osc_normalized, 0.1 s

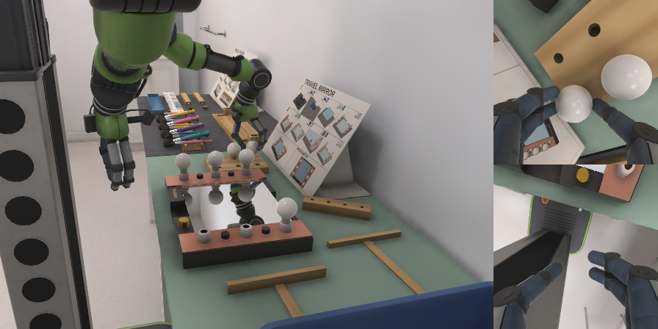R 55 -122 173, 0 0 -100, 34 -94 0, 31, tips 0 -24 145, 12 23 146, -12 23 146. L 468 311 63, 20 -17 -97, -73 64 -26, 38, tips 0 27 145, 12 -28 147, -12 -28 147. Base. Camera 90 -908 505, 27 89 -37, 96 -28 3

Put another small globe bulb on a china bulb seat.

[0.000, 0.000, 0.000, 0.000, 0.000, 0.000, 0.52, 0.000, 0.000, 0.000, 0.000, 0.000, 0.000, 0.000, 0.000, 0.000, 0.003, 0.001, 0.033, 0.000, 0.000, 0.000, 0.63, 0.000, 0.000, 0.000, 0.000, 0.000, 0.000, 0.000, 0.000, 0.000, 0.000, 0.000, 0.000]
